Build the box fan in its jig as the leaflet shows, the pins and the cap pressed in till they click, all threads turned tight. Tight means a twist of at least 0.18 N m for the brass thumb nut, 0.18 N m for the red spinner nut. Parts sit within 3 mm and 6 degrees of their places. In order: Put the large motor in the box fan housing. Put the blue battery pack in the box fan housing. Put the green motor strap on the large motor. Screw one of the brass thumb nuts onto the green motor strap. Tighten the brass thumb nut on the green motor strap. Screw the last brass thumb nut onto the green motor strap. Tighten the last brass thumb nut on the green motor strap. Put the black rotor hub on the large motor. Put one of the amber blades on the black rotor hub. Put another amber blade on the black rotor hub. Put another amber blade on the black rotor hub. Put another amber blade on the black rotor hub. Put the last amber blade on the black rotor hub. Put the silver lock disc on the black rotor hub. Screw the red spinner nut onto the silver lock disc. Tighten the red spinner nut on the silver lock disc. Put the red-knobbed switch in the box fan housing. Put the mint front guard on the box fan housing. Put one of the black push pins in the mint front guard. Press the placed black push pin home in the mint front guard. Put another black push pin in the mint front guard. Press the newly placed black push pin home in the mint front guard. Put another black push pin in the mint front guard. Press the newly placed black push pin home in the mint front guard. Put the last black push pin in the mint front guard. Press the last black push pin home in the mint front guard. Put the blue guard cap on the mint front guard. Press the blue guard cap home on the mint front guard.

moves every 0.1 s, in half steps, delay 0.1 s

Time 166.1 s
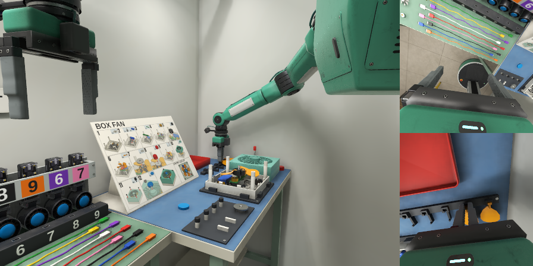C508 R524579562500600501549499587008e590480513 L444508339500600500530499595110e467472251

R502470493
R504452483500504500500
R506434468499510499500
R508420441500518500500
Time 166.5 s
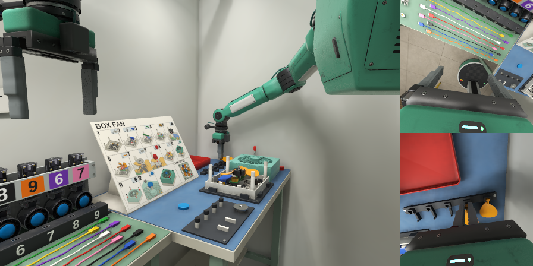C508 R524573561500600501550499586008e594476514 L444508339500600500530499595110e467472251

R512420416500524500500
R515434395499530501500
R515452383497536500500
R516472375497538500500
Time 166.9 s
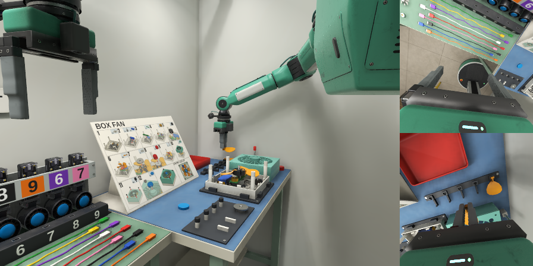C508 R526558546500600502563499577008e605463516 L444508339500600500530499595110e467472251

R516488372497540500500
R517496371497540500500
R517498371497540500500
R517498373499538499500
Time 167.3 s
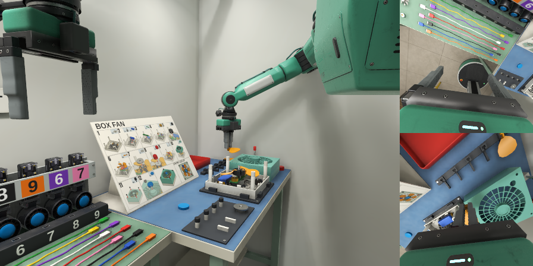C508 R528554520500600501582500557008e611456516 L444508339501600500530499595110e467472251

R516498372500540500500
R516500375500540500500
R514504379499538501500
R513516396497532500500e479534500
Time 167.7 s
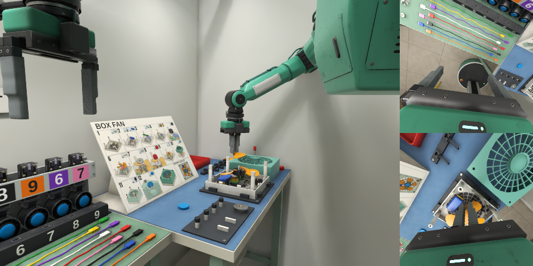C508 R532554494500600501595500532008e611456516 L444508339500600500530499595110e467472251

R512526416499526499500
R508530444500518500500
R504526466500510500500
R502516485
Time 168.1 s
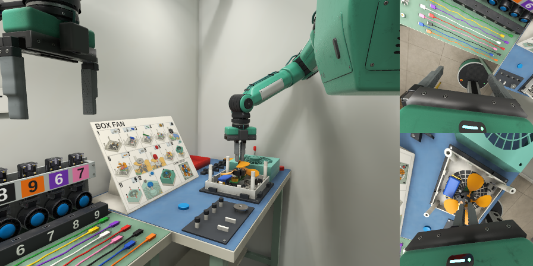C508 R534559476500600500599500513008e607463515 L444508339500600501530499595110e467472251

R502508493500502500500
hold
hold
hold
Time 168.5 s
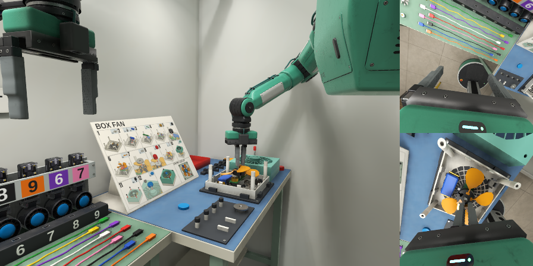C508 R534562475500600500599500511008e606466515 L444508339500600501530499595110e467472251

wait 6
R501506499500498500500
R503512500
R503512497500498500500
R503510497
R503512497
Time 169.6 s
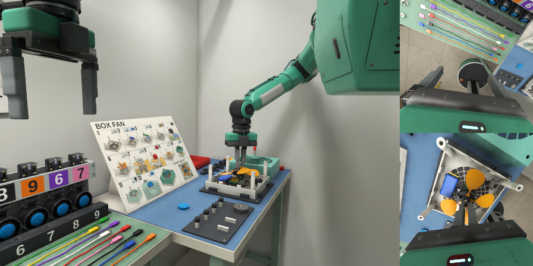C508 R534564475500600500599500512008e606467515 L444508339500600501530499595110e467472251

R501514499
R501510499
hold
hold
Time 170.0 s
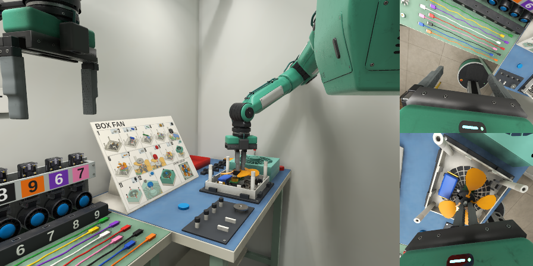C508 R534566475500600500599500512008e605468515 L444508339500600501530499595110e467472251

R501500499500500500510
hold
hold
hold
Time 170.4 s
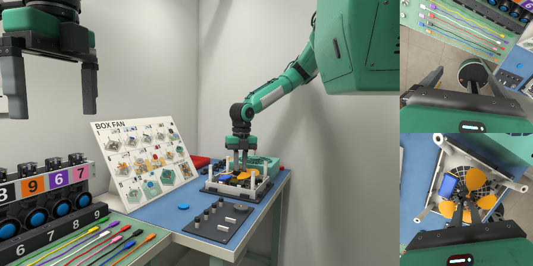C508 R534566475500600500599500512018e605468515 L444508339500600501530499595110e467472251

R501494499
R501486499
R500472503
R501458507500498500500
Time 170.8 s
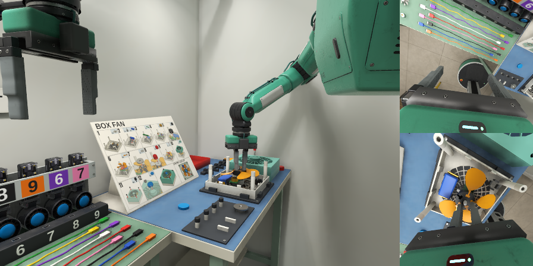C508 R534565475500600500599500512018e606468515 L444508339500600500530499595110e467472251

R500458521500492500500
R499468544500488500500
R498482569500482500500
R497492592500474500500
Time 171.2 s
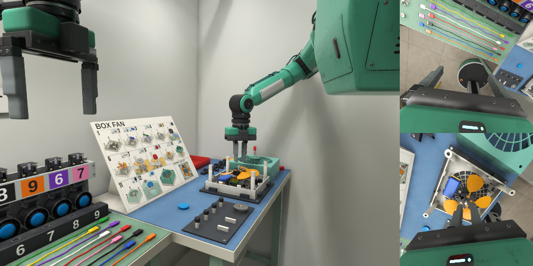C508 R534558480501600500599499517018e608462516 L444508339500600501530499595110e467472251

R498496610501470501500
R496498617501468501500
R497498622500466500500
R496498620500466500500
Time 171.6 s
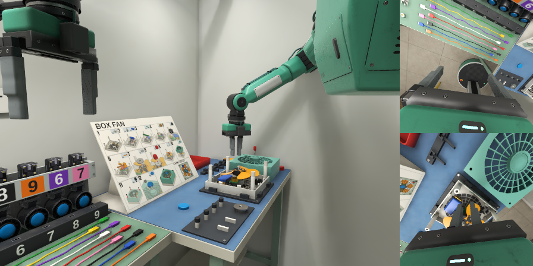C508 R533557501500600500593500536018e612455516 L444508339500600501530499595110e467472251

R494498621501466501500
R494498621501466501500
R496502620501466501500
R496512620503466500500
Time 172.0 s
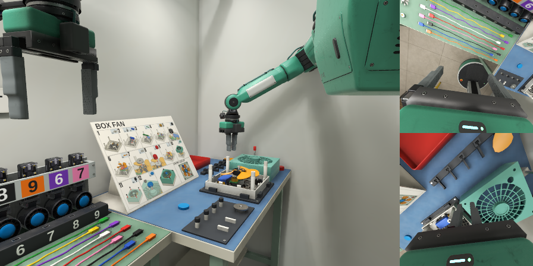C508 R532557527500600500582500558018e611455516 L444508339500600501530499595110e467472251

R497526622503466500500
R494542621501466499500e448560499
R495552616501468499500e436568496
R494556606503470500500e424574494
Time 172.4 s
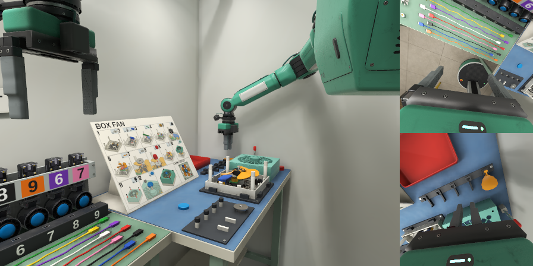C508 R531562553500600500566500575018e604464516 L444508339500600501530499595110e467472251

R497550586503474500500
R497536562503480500500
R498520537503488500500
R499508517503494500500
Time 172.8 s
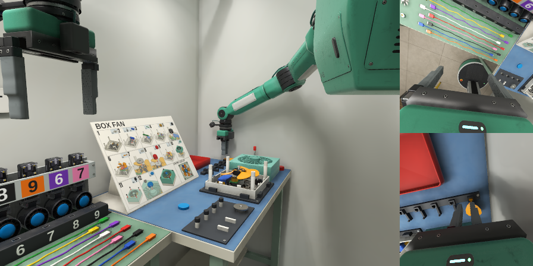C508 R530573572500600500551500586018e591476514 L444508340500600500530499595110e467472251

R501500504
R503498500
hold
hold
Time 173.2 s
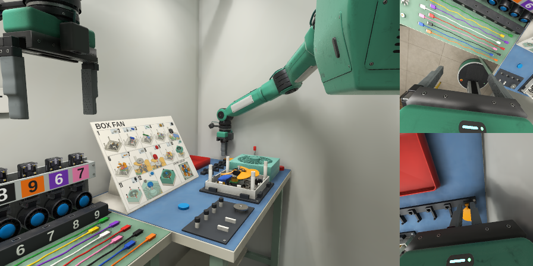C508 R530574574500600501549500587018e588478513 L444508339500600500530499595110e468472251

hold
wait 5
R501500499
R503506497
R504514496
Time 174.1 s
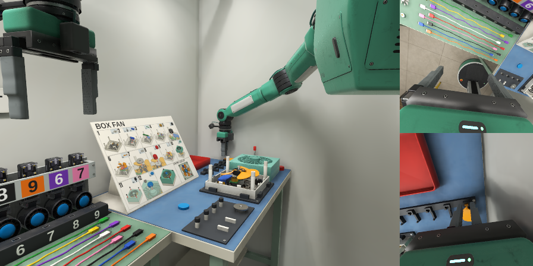C508 R530575574500600501549499587018e588479513 L444508339500600500530499595110e467472251

R504518496
R503516494
R502510496
hold
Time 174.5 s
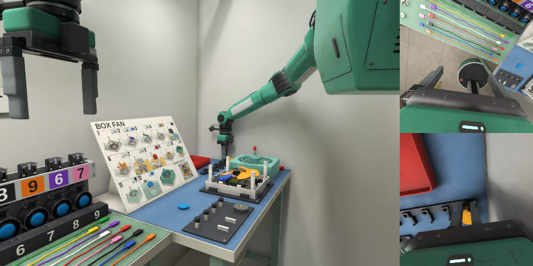C508 R530579574500600501549499587018e587481513 L444508339500600500530499595110e467472251

hold
hold
R503496497500500500482
hold
hold
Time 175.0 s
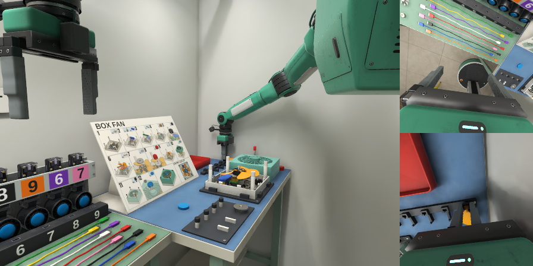C508 R531579574500600501549499587009e587481512 L444508339500600500530499595110e467472251

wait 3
R500490497
R500484497
R501478499
R502472496500498500500
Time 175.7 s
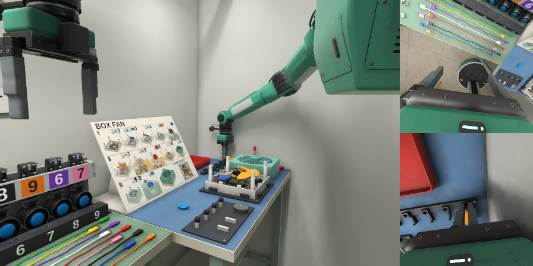C508 R530578574500600501549499587008e587480513 L444508339500600500530499595110e467472251

R502454485500488500500
R501436469500476500500
R504422448500456500500
R502420425499438501500
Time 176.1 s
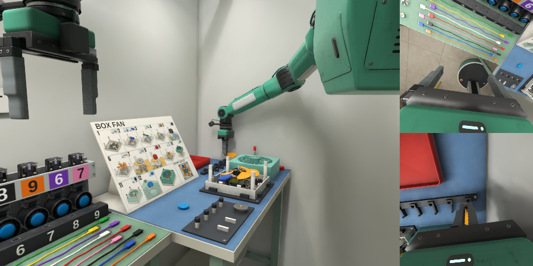C508 R530569571500600501542499591008e594474515 L444508340501600500530499595110e467472251

R503432408497422500500
R502448395499412499500
R501468391500408500500
R502484390499406501500
